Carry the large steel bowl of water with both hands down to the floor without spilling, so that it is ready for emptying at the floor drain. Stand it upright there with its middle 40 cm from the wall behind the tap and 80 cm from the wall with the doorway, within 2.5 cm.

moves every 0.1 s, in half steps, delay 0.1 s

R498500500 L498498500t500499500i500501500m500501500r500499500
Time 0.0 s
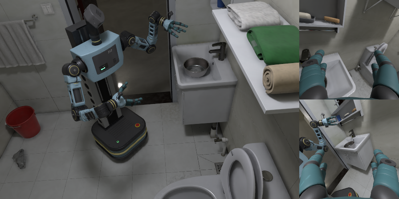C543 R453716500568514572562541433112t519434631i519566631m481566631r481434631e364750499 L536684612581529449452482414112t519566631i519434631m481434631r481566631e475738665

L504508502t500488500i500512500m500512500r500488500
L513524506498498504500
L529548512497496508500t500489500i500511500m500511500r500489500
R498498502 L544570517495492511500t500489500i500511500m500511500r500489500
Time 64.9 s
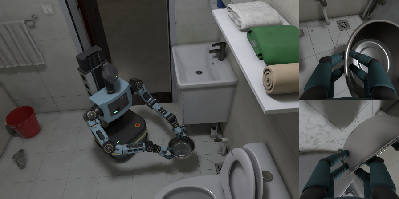C543 R508895504580560500540446574002t519494628i519512629m481506630r481493629e389847498 L535894541548579462463479410000t519507629i519495630m481493629r481507629e469864626

R498554504e495556495 L502556502e500556500
R498552504e495556495 L502556500e502556498
R498554502e496558498 L502558500e500556498
R498552502t499512495e494556497 L502558500e500556500
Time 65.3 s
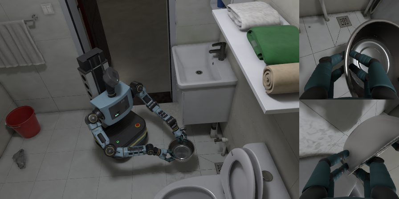C543 R508906504580560500540446574002t519494628i519512629m481506630r481493629e389859498 L535905541548579462463479410000t519507629i519495630m481493629r481507629e469876626

R498552504e495556495 L500554502e500556500
R498550504e495556495 L500554502e502556500
R498550504e495556495 L502554502e502556500
R498548502e495556495 L502554500i500528481m500526483r500473481e502556498
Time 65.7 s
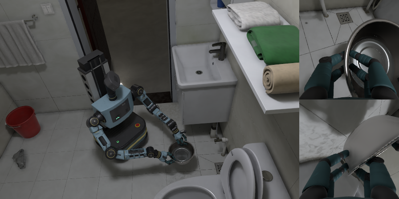C543 R508915504580560500540446574002t518494629i519512629m481507630r481494629e389868498 L535914541548579462463479410000t519507629i519495630m481493629r481507629e469885626

R498548502e495556495 L502552500e502556498
R498544502e495554493 L502546500e504556498
R498532502e493546491 L502536502e504548498
R498518504
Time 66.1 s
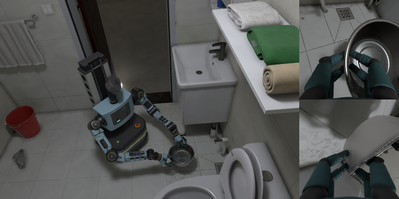C543 R508922504580560500540446574002t518494629i519512629m481507630r481494629e389875498 L535922541548579462463479410000t519507629i519495630m481493629r481507629e469892626

L502508502
R498498502
hold
hold
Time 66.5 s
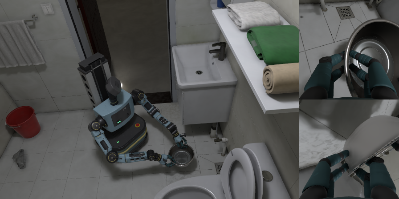C543 R508924504580560500540446574002t518494629i519512629m481507630r481494629e389878497 L535923541548579462463479410000t519507629i519495630m481493629r481507629e469895626

hold
Re493512507
Re489526521
R500494504e488536533
